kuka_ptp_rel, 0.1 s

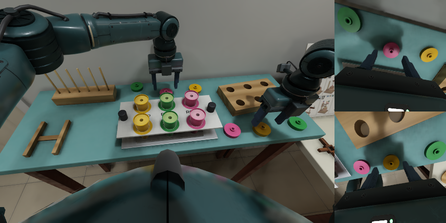R joints 101 72 -105 121 91 -85 42, 377 -309 51, 0 1 -100, 11 -99 -1, 68. L joints 96 5 -104 62 102 -82 62, 544 7 49, -1 0 -100, 12 -99 0, 68. Torso joints 355. Base. Head 0 50. Camera 106 -1 418, 64 0 -77, 0 -100 0

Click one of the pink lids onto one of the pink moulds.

R: PTP_REL {A1 -0.18, A2 0.25, A3 -0.12, A4 -0.02, A5 -0.20, A6 0.21, A7 -0.25}
L: PTP_REL {A1 -0.23, A2 -0.28, A3 -0.02, A4 -0.40, A5 -0.12, A6 0.08, A7 -0.08}
